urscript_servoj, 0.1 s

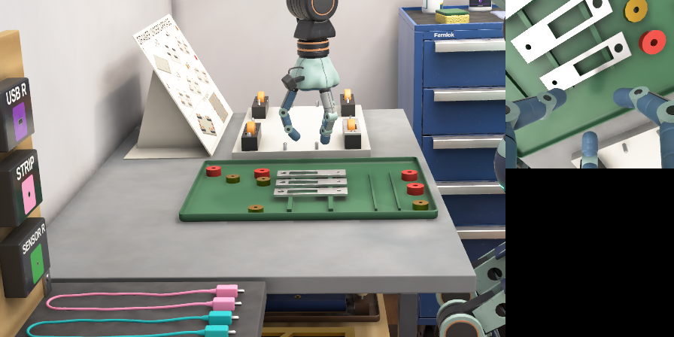R joints -34 25 97 -9 50 92, 405 283 846, 0 -1 -100, 61 -79 1, 55, tips 0 -35 147, 31 18 146, -30 18 146. Torso joints 159. Base. Camera 208 1843 1238, 19 -94 -28, -98 -19 -4
servoj([-0.6001, 0.4291, 1.6910, -0.1525, 0.8699, 1.6088])
rq_move(157)
set_thumb([0.000, -0.035, 0.147])
set_index([0.031, 0.018, 0.146])
set_middle([-0.030, 0.018, 0.146])
set_torso([0.159])
set_base([0.000, 0.000, 0.0000])

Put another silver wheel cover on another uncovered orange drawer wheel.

servoj([-0.6584, 0.5615, 1.5363, -0.1526, 0.8860, 2.0143])
rq_move(156)
